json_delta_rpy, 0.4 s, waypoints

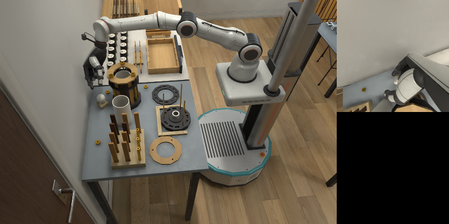R 875 56 989, -12 78 -61, 68 -39 -62, 36, tips 22 26 177, 21 107 178, 9 62 106, -14 57 94, -30 55 85. Base. Camera 606 1073 1950, -7 -63 -77, -99 11 0

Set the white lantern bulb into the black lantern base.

{"arm": {"position": {"x": -2.9, "y": -1.2, "z": -59.7}, "rotation": {"roll": -0.1, "pitch": -0.3, "yaw": -1.0}, "grip": 0.26, "thumb": {"thumb_x": -0.1, "thumb_y": -0.4, "thumb_z": -0.1}, "index": {"index_x": 0.3, "index_y": -0.7, "index_z": -0.1}, "middle": {"middle_x": -0.1, "middle_y": 0.1, "middle_z": 0.4}, "ring": {"ring_x": -0.2, "ring_y": 0.2, "ring_z": -0.5}, "little": {"little_x": 0.2, "little_y": 0.0, "little_z": -0.7}}}
